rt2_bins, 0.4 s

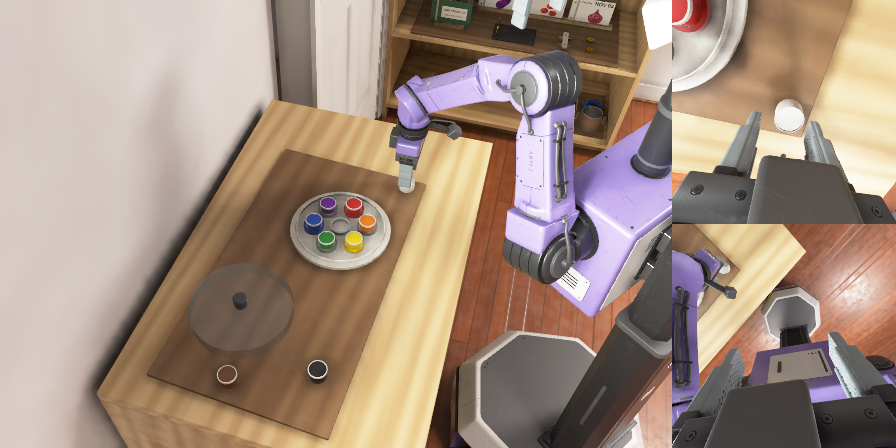R 359 6 450, 0 0 -100, 0 -100 0, 94. L 459 197 64, 0 0 -100, 59 -80 0, 50. Base. Camera -292 965 1096, 53 -40 -75, -60 -80 0

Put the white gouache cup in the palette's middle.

0 128 128 128 128 128 128 0 131 124 116 128 128 128 120 128 128 128
